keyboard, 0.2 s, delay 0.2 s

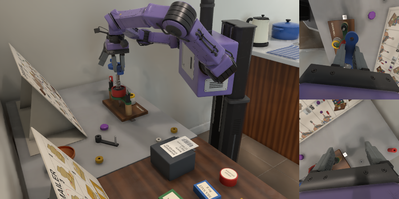R -264 399 1297, -50 86 -8, -15 1 99, 82. L -146 370 1079, 0 100 0, -96 0 -30, 24. Base. Camera 613, -1 44 90, 100 2 0

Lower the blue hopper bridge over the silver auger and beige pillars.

L> f18 x24
